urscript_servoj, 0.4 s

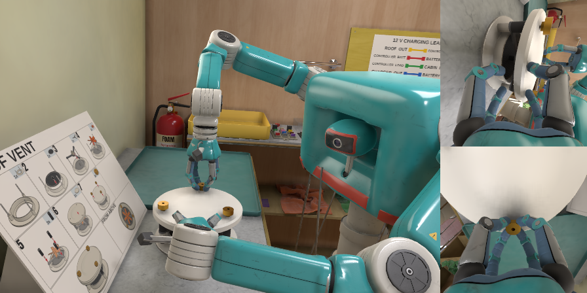R joints 106 41 -104 100 -74 63 -37, 449 -104 104, 1 1 -100, 34 -94 -1, 17, tips 0 -16 123, 15 0 123, 0 14 123, -15 0 123. L joints 50 26 -29 63 -73 84 -37, 506 73 69, -25 -87 -43, 58 -49 65, 50, tips 0 36 123, 27 0 122, 0 -27 122, -39 0 123. Torso joints 386. Base. Camera 666 677 454, -30 -91 -29, -95 30 6
servoj([1.8576, 0.7143, -1.8085, 1.7366, -1.2861, 1.1013, -0.6482]) # right
rq_move(220) # right
set_thumb([0.000, -0.016, 0.123]) # right
set_index([0.015, 0.000, 0.123]) # right
set_middle([0.000, 0.014, 0.123]) # right
set_ring([-0.015, 0.000, 0.123]) # right
servoj([0.8665, 0.4478, -0.5148, 1.1035, -1.2766, 1.4682, -0.6375]) # left
rq_move(154) # left
set_thumb([0.000, 0.036, 0.123]) # left
set_index([0.027, 0.000, 0.122]) # left
set_middle([0.000, -0.027, 0.122]) # left
set_ring([-0.039, 0.000, 0.123]) # left
set_torso([0.386])
set_base([0.000, 0.000, 0.0000])

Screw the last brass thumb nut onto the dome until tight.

servoj([1.9318, 0.6897, -1.9023, 1.7276, -1.2091, 1.0332, 0.1850]) # right
rq_move(250) # right
set_thumb([0.000, 0.002, 0.113]) # right
set_index([-0.009, -0.001, 0.109]) # right
set_middle([0.000, -0.009, 0.108]) # right
set_ring([0.009, -0.001, 0.108]) # right
servoj([0.8662, 0.4458, -0.5254, 1.0997, -1.2910, 1.4664, -0.6342]) # left
rq_move(180) # left
set_thumb([0.000, 0.030, 0.122]) # left
set_index([0.026, 0.000, 0.121]) # left
set_middle([0.000, -0.026, 0.121]) # left
set_ring([-0.031, 0.001, 0.122]) # left
set_torso([0.384])
set_base([0.000, 0.000, 0.0001])
